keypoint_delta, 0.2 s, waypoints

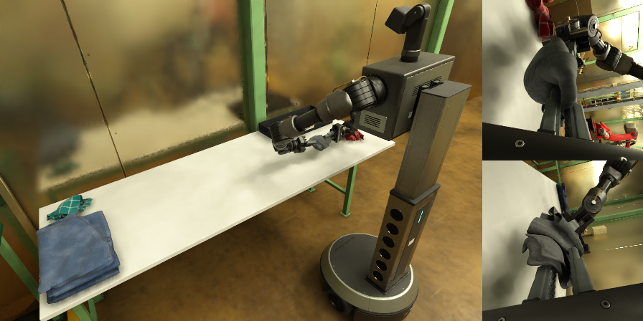R 463 859 1548, -85 5 -52, -2 -100 -5, 18. L 375 854 1489, 93 12 33, 26 -87 -42, 7. Base. Camera 964, -4 54 84, 100 7 0

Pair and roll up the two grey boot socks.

R503501497501499501501499500 L500500500499504502501496498 B500500500
